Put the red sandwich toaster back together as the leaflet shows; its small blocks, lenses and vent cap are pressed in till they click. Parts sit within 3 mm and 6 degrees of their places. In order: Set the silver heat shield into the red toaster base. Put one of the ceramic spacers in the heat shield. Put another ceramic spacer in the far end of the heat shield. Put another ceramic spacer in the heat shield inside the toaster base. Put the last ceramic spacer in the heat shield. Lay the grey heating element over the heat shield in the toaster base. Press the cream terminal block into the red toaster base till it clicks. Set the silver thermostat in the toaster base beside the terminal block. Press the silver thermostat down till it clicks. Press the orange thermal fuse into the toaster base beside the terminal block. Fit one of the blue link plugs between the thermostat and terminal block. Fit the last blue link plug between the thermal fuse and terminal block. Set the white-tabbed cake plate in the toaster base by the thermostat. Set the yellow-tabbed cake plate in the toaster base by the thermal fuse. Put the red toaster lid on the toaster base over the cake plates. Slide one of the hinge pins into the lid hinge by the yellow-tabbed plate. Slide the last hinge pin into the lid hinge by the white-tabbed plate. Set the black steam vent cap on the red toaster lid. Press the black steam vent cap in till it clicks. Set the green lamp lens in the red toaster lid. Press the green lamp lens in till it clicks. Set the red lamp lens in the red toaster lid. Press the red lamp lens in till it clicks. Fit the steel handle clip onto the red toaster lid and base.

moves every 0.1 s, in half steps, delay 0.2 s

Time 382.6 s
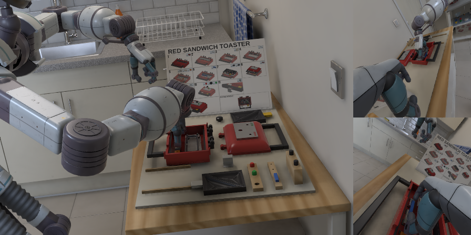C520 R482676660496600504506497600025t524526633i525590635m509554588e429618536 L451640737500600500426500567028t524475634i524408636m509446592e349580832

hold
R500476496t500498500i500502500e502482494
R505452486
R515446457500506498500
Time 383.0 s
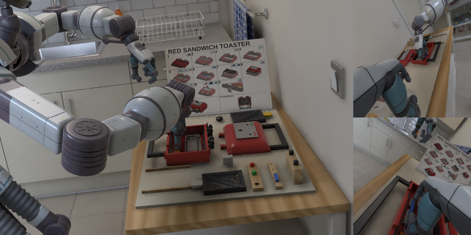C520 R482676660496600504506497600025t524526633i525590635m509554593e429618536 L451640737500600500426500567028t524475634i524408636m509446592e349580832

R523460430500510500500
R531478410500512500500
R537494403498514500500e462480451
R541502403498514500500e463482455
